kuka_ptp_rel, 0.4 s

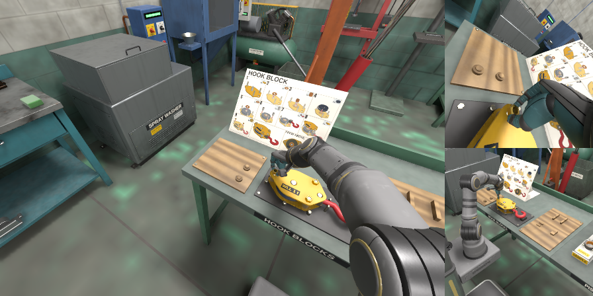R joints -44 18 -21 102 39 33 -52, 471 269 66, -1 -1 -100, 64 77 -1, 6, tips 12 26 104, 13 52 106, 6 36 58. Torso joints 484. Base. Camera 10 203 590, 61 38 -70, 53 -85 0

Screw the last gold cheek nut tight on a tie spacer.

PTP_REL {A1 -36.79, A2 14.40, A3 -35.37, A4 -3.86, A5 -23.17, A6 7.27, A7 68.92}
GRIP(0.0)
SET_thumb({thumb_x 1.0, thumb_y 0.5, thumb_z -0.4})
SET_middle({middle_x 0.1, middle_y 0.1, middle_z -2.9})
SET_torso({t1 -0.9})
